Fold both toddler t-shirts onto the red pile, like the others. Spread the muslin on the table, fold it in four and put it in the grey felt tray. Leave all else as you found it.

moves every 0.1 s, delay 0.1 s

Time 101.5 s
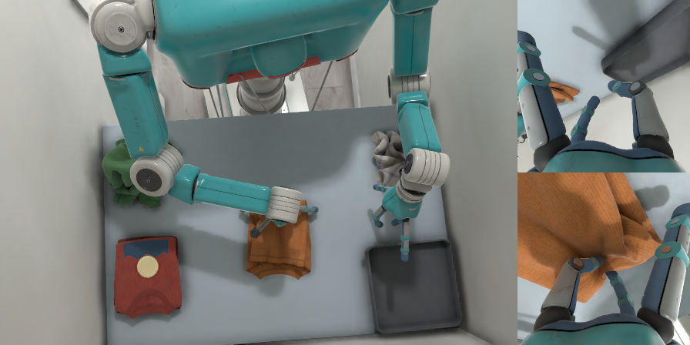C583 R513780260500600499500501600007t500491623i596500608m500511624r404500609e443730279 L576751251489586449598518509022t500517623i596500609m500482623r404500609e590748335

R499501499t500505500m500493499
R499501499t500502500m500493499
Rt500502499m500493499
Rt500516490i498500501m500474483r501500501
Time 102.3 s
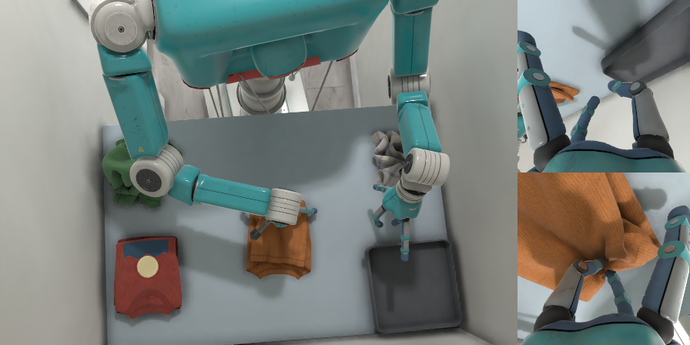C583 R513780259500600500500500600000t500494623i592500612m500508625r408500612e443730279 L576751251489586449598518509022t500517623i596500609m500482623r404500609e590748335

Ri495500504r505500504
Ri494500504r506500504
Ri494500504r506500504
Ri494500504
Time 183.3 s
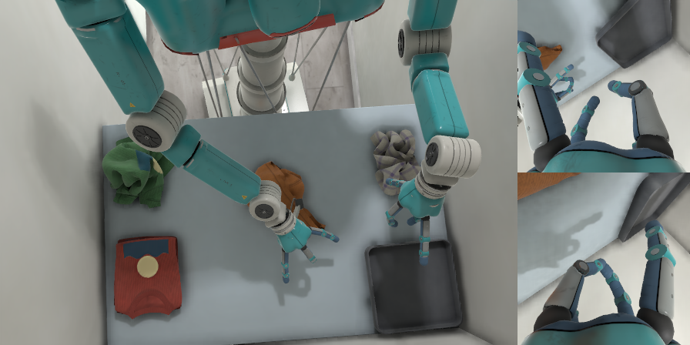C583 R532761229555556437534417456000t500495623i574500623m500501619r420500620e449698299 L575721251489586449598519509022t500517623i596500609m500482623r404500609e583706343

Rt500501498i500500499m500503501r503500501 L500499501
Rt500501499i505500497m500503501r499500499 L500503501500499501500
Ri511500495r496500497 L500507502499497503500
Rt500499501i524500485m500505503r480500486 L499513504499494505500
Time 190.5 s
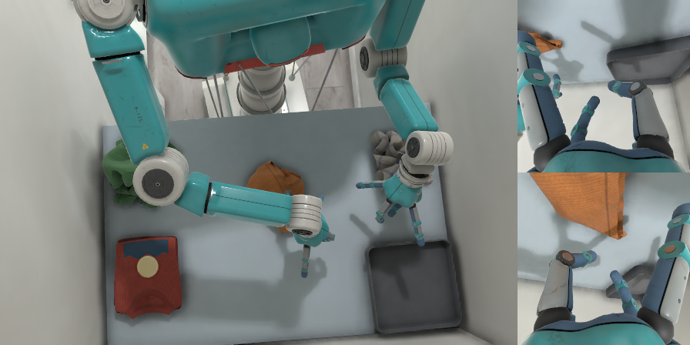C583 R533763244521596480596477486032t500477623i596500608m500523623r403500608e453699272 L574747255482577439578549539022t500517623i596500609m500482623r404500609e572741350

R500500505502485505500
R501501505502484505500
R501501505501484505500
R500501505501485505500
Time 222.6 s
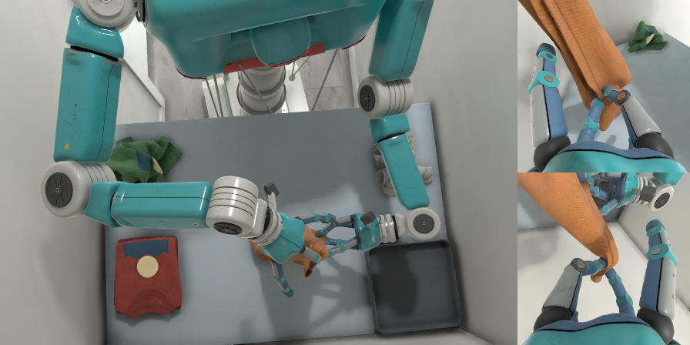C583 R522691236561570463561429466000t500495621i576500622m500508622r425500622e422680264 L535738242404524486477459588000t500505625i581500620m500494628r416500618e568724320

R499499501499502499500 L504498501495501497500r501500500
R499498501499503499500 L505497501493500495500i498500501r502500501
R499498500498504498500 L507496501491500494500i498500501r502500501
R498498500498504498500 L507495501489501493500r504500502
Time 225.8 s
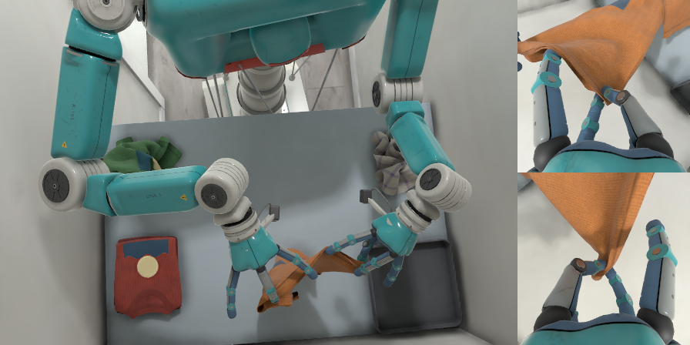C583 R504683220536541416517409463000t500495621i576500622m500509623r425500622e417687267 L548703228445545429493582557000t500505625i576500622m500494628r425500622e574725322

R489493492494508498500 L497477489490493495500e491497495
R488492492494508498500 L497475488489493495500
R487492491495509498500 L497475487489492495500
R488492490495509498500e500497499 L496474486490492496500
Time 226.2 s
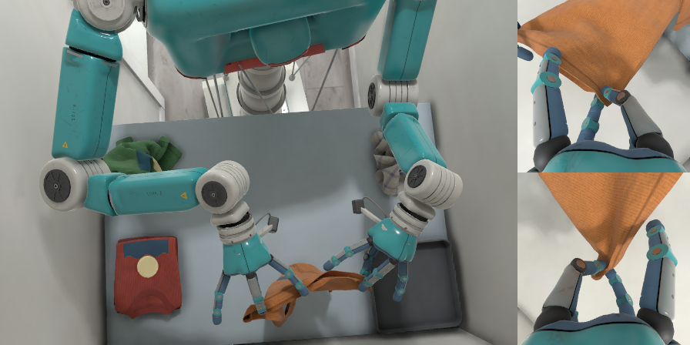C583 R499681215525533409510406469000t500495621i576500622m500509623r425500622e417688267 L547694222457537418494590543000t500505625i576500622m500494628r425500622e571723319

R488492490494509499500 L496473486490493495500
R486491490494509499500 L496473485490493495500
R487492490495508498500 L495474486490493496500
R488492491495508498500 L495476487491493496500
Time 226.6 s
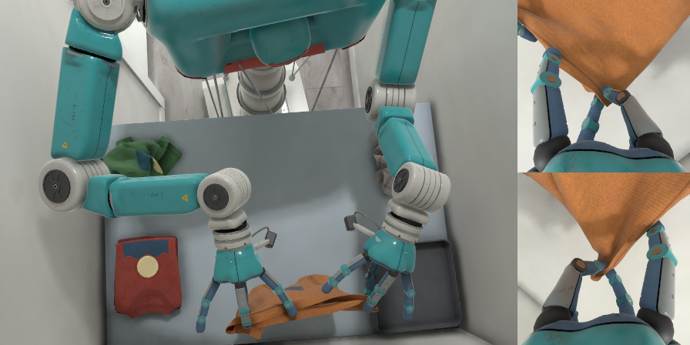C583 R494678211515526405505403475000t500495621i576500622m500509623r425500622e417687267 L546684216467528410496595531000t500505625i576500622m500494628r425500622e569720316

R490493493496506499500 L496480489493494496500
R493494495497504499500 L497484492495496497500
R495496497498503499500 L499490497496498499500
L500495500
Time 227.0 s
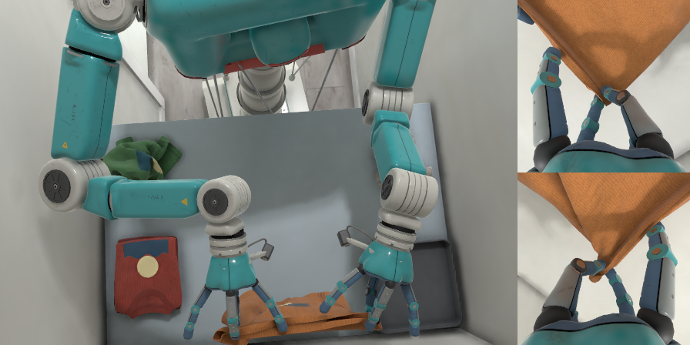C583 R490676207508521402501402479000t500495621i576500622m500509623r425500622e417687267 L544676211475521405499598522000t500505625i576500622m500494628r425500622e566716313

hold
hold
hold
hold
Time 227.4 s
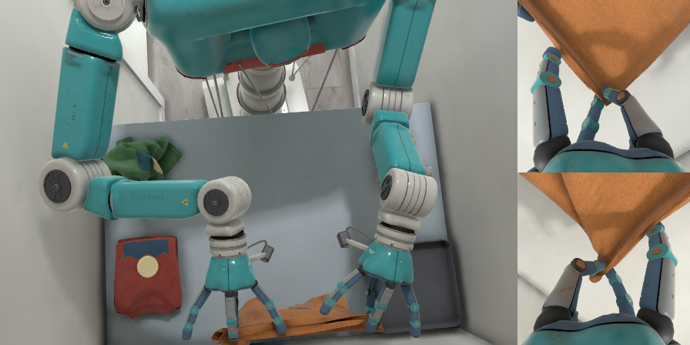C583 R490676207507520402501402480000t500495621i576500622m500509623r425500622e417687267 L544676211475520405498598521000t500505625i576500622m500494628r425500622e566716312

hold
L500499502
hold
hold
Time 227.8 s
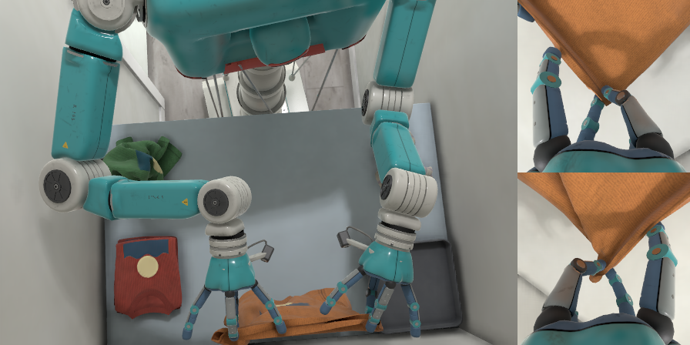C583 R490676207507520402501402480000t500495621i576500622m500509623r425500622e417687267 L544676211475520405498598521000t500505625i576500622m500494628r425500622e566716313

hold
hold
hold
hold
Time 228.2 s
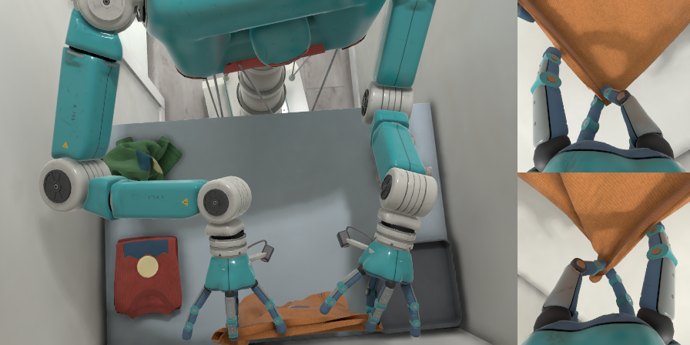C583 R490676207507520402501402480000t500495621i576500622m500509623r425500622e417687267 L544676211475520405498598521000t500505625i576500622m500494628r425500622e566716313

hold
hold
hold
hold
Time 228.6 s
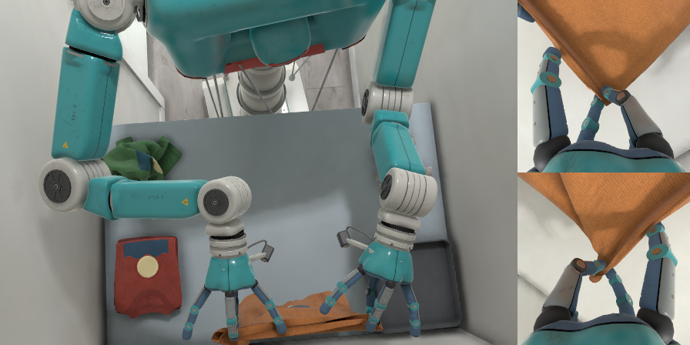C583 R490676207507520402501402480000t500495621i576500622m500509623r425500622e417687267 L544676211475520405498598521000t500505625i576500622m500494628r425500622e566716313

hold
hold
hold
hold
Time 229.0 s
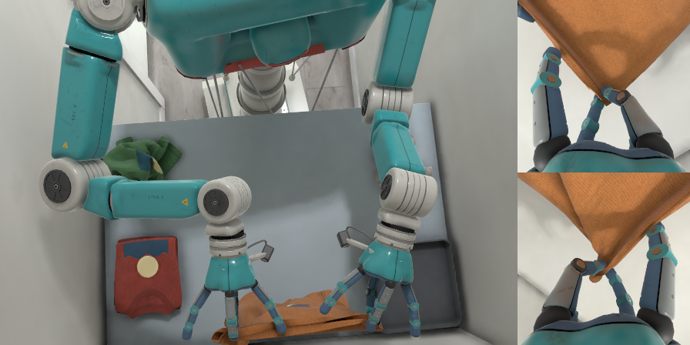C583 R490676207507520402501402480000t500495621i576500622m500509623r425500622e417687267 L544676211475520405498598521000t500505625i576500622m500494628r425500622e566716313

hold
hold
hold
hold
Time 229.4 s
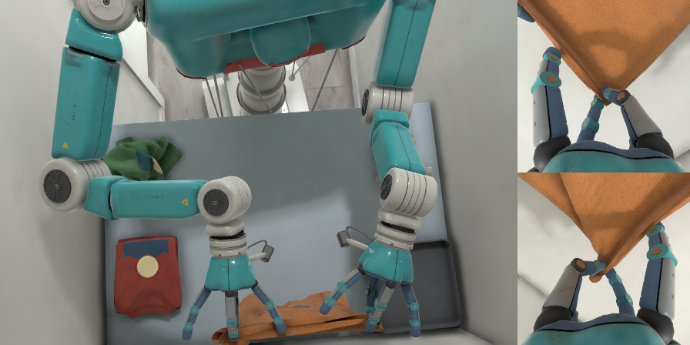C583 R490676207507520402501402480000t500495621i576500622m500509623r425500622e417687267 L544676211475520405498598521000t500505625i576500622m500494628r425500622e566716313

hold
hold
hold
hold
hold
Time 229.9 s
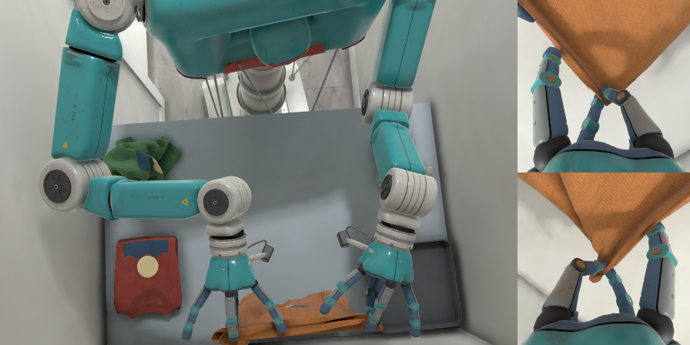C583 R490676207507520402501402480000t500495621i576500622m500509623r425500622e417687267 L544676211475520405498598521000t500505625i576500622m500494628r425500622e566716313

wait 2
Re505512503
R500499502e512528508
Re518536512
R500498501e521537514
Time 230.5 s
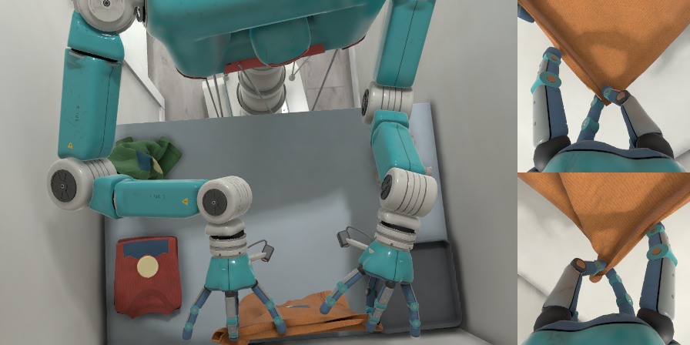C583 R490676207507520402501402480000t500495621i576500622m500509623r425500622e421697270 L544676211475520405498598521000t500505625i576500622m500494628r425500622e566716313

Re524535515
Re526533517
Re529531519
R500499502e531528521
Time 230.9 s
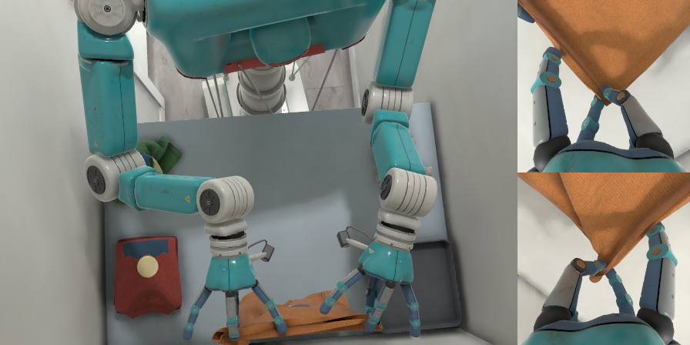C583 R490676207507520402501402480000t500495621i576500622m500509623r425500622e433711277 L544676211475520405498598521000t500505625i576500622m500494628r425500622e566716313

Re533525522
Re535521523
Re537517524
Re528511518
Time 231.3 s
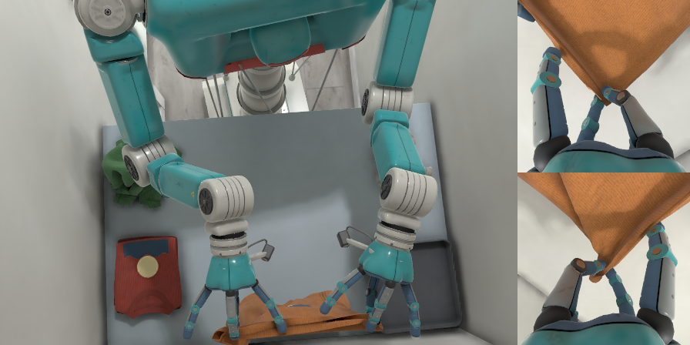C583 R490676207507520402501402480000t500495621i576500622m500509623r425500622e448720287 L544676211475520405498598521000t500505625i576500622m500494628r425500622e566716313

hold
hold
hold
R500498501
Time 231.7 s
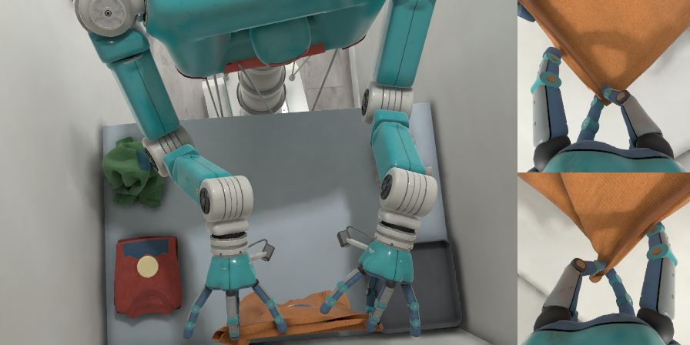C583 R490676207507520402501402480000t500495621i576500622m500509623r425500622e451721289 L544676211475520405498598521000t500505625i576500622m500494628r425500622e566716313

hold
hold
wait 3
R500500494500500501500 L501500494
R500502485 L501502485
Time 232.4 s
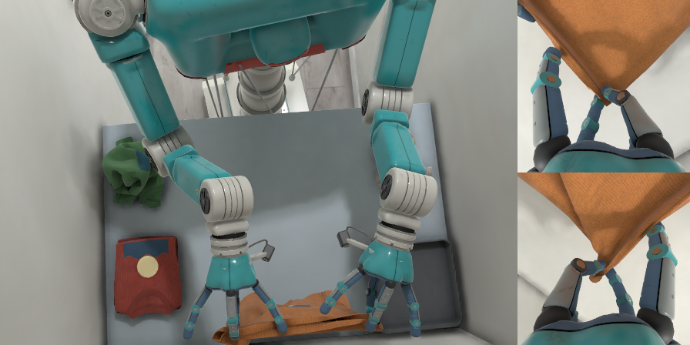C583 R490676207507520402501402480000t500495621i576500622m500509623r425500622e451721288 L544676211475520405498598521000t500505625i576500622m500494628r425500622e566716312

R501506476 L502505476500499499500
R501509471 L503508472
R501511475500499500500 L503511475
R500512482501499501500 L502512483
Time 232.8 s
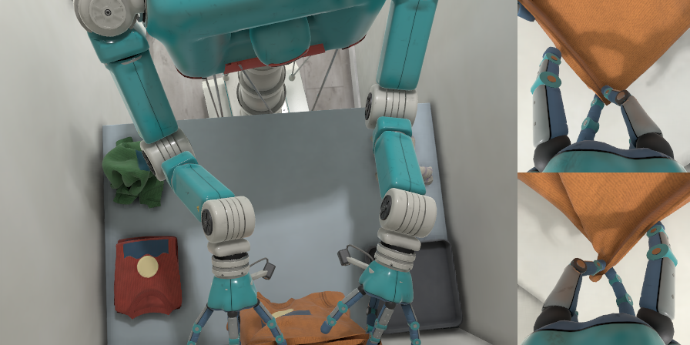C583 R490679196507520402502402480000t500495621i576500622m500509623r425500622e450719286 L545679200476520405499598521000t500505625i576500622m500494628r425500622e567711308

R499513495503500501500 L500513496502499500500
R498514508505500500500 L499513508505498500500
R497515521506500500500 L497514521506497500500
R497516529506500501500 L496516529506497500500
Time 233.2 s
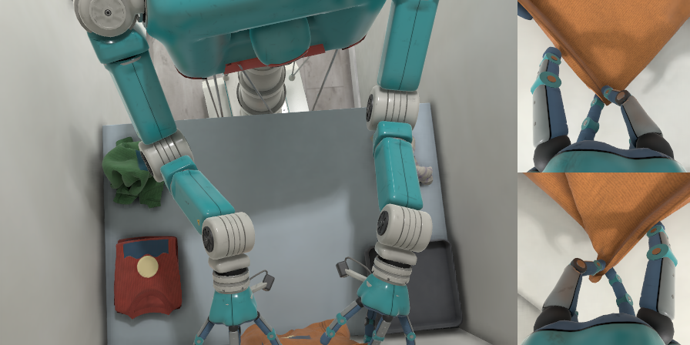C583 R490686195507526404502403474000t500495621i576500622m500509623r425500622e449721288 L545686199478525406498597526000t500505625i576500622m500494628r425500622e566714310

R496517534506500501500 L496517534506497499500
R496518536506500500500 L496517536507498499500e501521520
R496518535507500500500 L497518534507498500500e504519519
R497518531507500501500 L498519531506497500500
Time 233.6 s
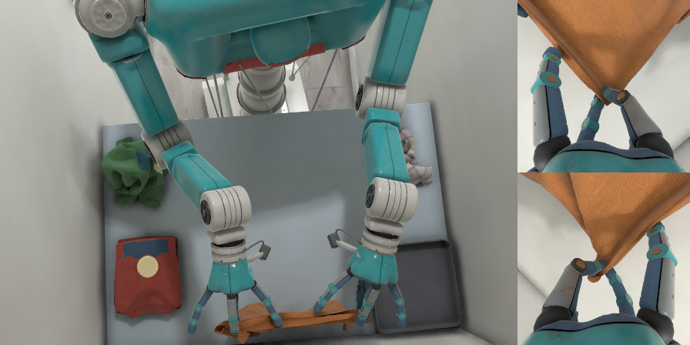C583 R488695209507534406503406466000t500495621i576500622m500509623r425500622e449728297 L544694213482534408498594535000t500505625i576500622m500494628r425500622e565723319

R498519528506501501500 L497519529506498499500e499516518
R497519527506501500500 L497519527506498499500e509513516
R498520527506500500500 L499520526507498499500e509512516
R499520526506500501500 L499520526507498499500
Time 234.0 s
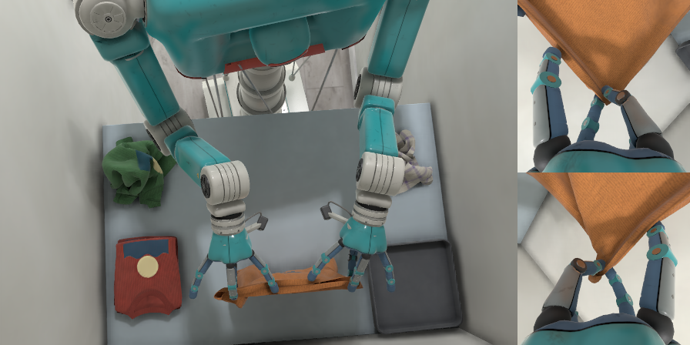C583 R487703221507543410503410457000t500495621i576500622m500509623r425500622e448734306 L543704225485542411497590543000t500504625i576500622m500494628r425500622e566729327

R498521525506500501500 L498520525506498499500
R497521525507500500500 L497521525506498500500
R498521525507500500500 L498521525506498500500e504512518
R498521525506500501500 L498521525506498499500
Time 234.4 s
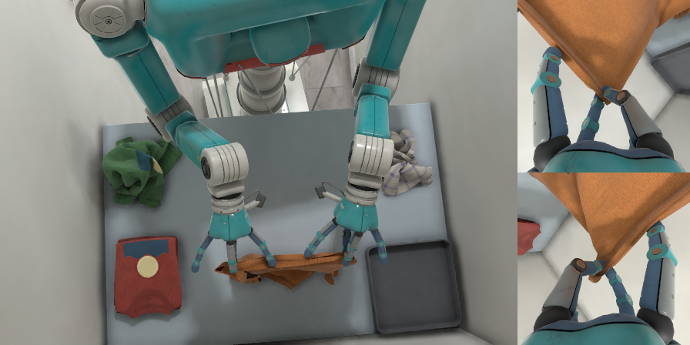C583 R486713232506552415504414448000t500495621i576500622m500509623r425500622e447738315 L542713236488551415496586552000t500505625i576500622m500494628r425500622e566734335

R498521525506500501500e493508520 L499522525506498499500
R498521525506500500500 L497521525506499499500
R497522525506500500500 L498521525507498499500
R498522524506500501500 L498521524507498499500
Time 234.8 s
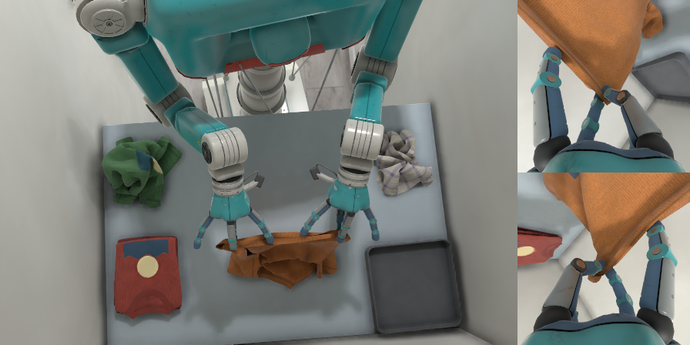C583 R486722242506558419505419442000t500495621i576500622m500509623r425500622e445741322 L541722246491557419497581558000t500505625i576500622m500494628r425500622e566737342

R498522524506500501500 L498522524506498499500
R498521525506500501500 L498522525506498499500
R498521525507500500500 L498521525506498500500
R498522525507500500500 L498521524506498500500
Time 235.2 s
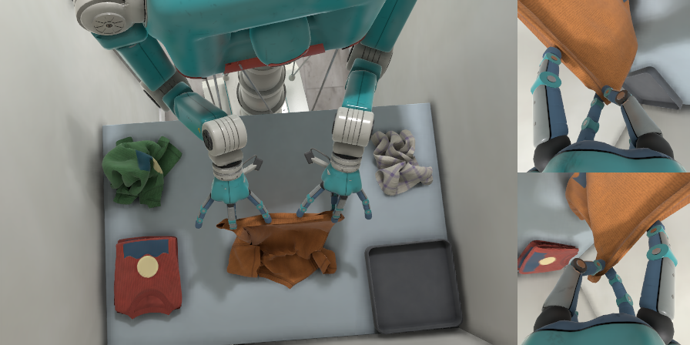C583 R485734254505566425506425434000t500495621i576500622m500509623r425500622e442744335 L540734258494566425496575566000t500505625i576500622m500494628r425500622e564742353

R498522524507500501500 L499522524507498499500
R497522524507500501500 L498522525507499498500
R497522524507500500500 L498522524507499498500
R498522524507500500500e491500520 L498522524508499499500
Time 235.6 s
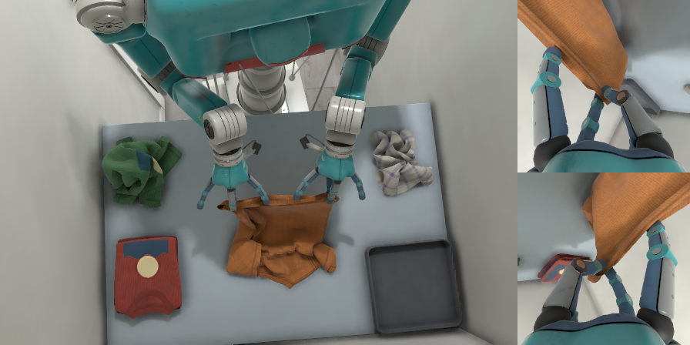C583 R484744264505574432506432427000t500495621i576500622m500509623r425500622e439745345 L540744268497573432495568573000t500505625i576500622m500494628r425500622e563743363

R498522524507500501500e491500518 L498522524508498499500
R498522524507500501500e492499519 L499522524507498499500
R498522525507500501500 L498522524507499499500
R498522525508500501500 L498521524507499498500
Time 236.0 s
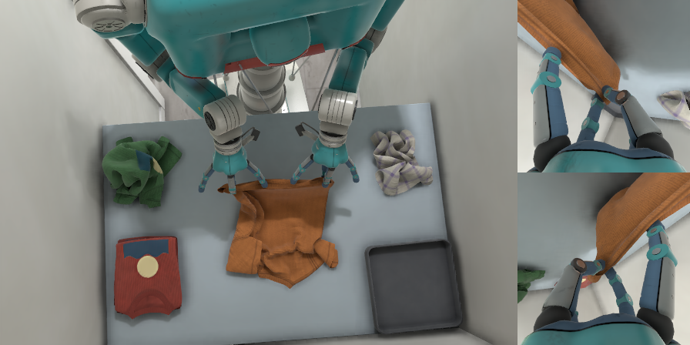C583 R483754274504580440507440420000t500495621i576500622m500509623r425500622e435744354 L539754279500580440494560580000t500504625i576500622m500494628r425500622e563744372

R497521524508501500500 L498521524508498498500
R497521524507501500500 L499521525508498499500
R498520525507500501500 L499520526508499499500
R498520526507500501500 L498520526507499499500
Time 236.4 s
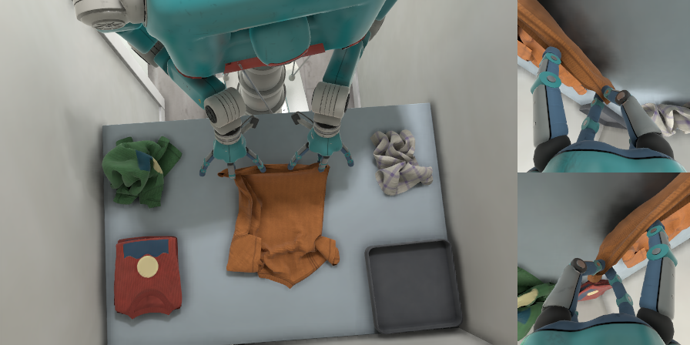C583 R482763284503586448506448415000t500495621i576500622m500509623r425500622e433743360 L538763288502586449494551585000t500504625i576500622m500494628r425500622e562744378

R498519527508500500500 L498519526507499499500
R497518527508500500500 L498518526508500500500
R498516525507500501500 L499516525508500500500
R498514522507500501500 L499514522507500501500
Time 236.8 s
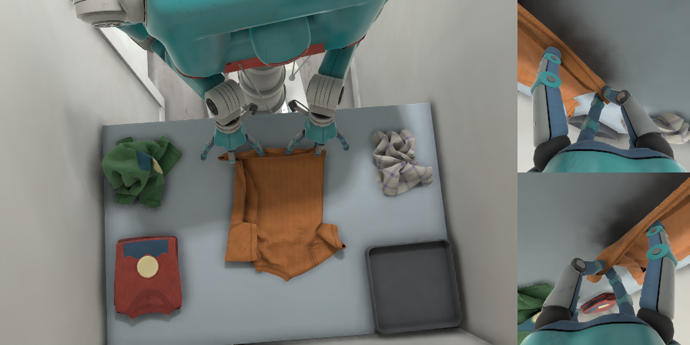C583 R481773297502591459507459409000t500495621i576500622m500509623r425500622e431741370 L537773301504592460493540591000t500505625i576500622m500494628r425500622e562743388

R498510517505500500500 L499510517505500501500
R498506512503500500500 L499506511503500500500
R499502506 L500502506
R500500502501500500500 L500500502
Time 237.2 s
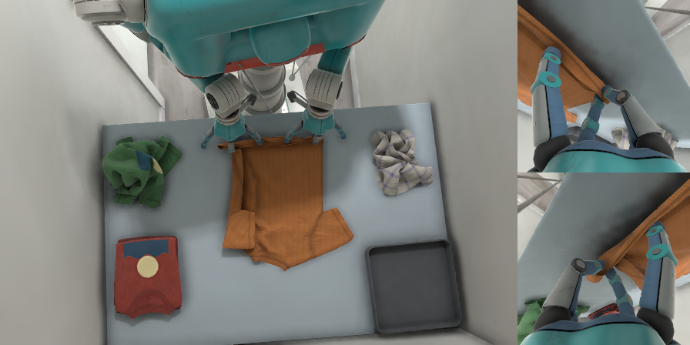C583 R481777304502594465507465407000t500495621i576500622m500509623r425500622e430739374 L537777308503594466493534594000t500505625i576500622m500494628r425500622e562743392

hold
hold
hold
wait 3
Re495502494
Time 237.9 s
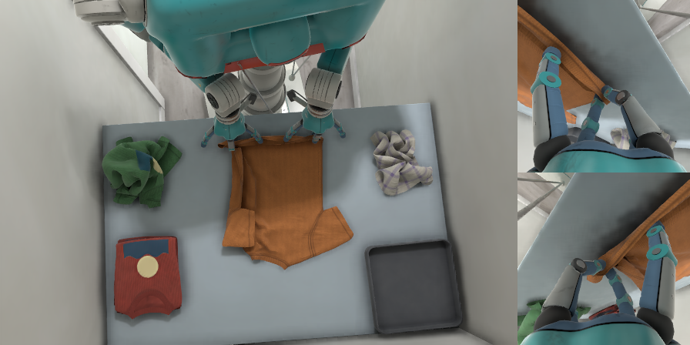C583 R481777304502594466507466406000t500495621i576500622m500509623r425500622e430739374 L537777308503594466493534594000t500505625i576500622m500494628r425500622e562743392

Re483506480
Re473508466
R499499499e470507458
Re473504455
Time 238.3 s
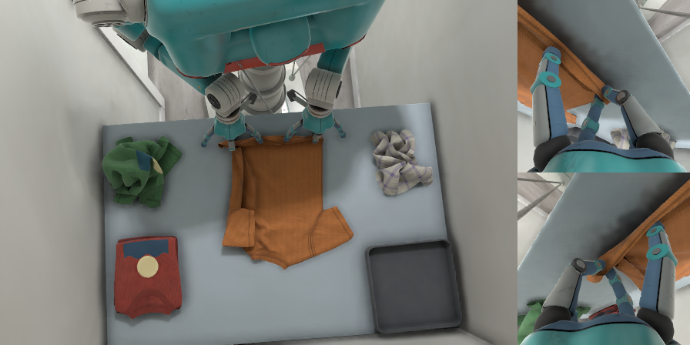C583 R481777304502594465507465406000t500495621i576500622m500509623r425500622e420742361 L537777308503594466493534594000t500505625i576500622m500494628r425500622e562743391

Re476501454
Re479498454
Re482496453
R499499499e486494453
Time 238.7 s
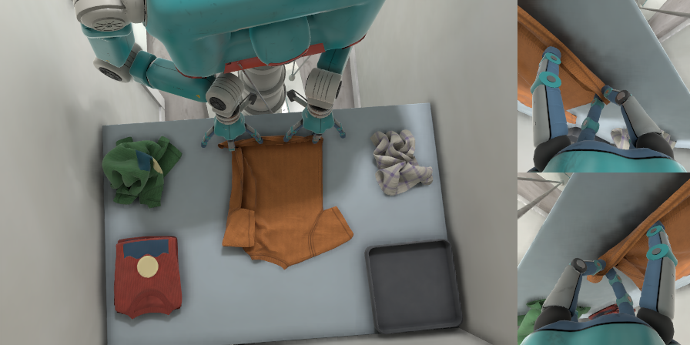C583 R481777304502594465507465406000t500495621i576500622m500509623r425500622e411742341 L537777308503594466493534594000t500505625i576500622m500494628r425500622e562743392

Re489491453
Re493489453
Re496487453
Re499485454
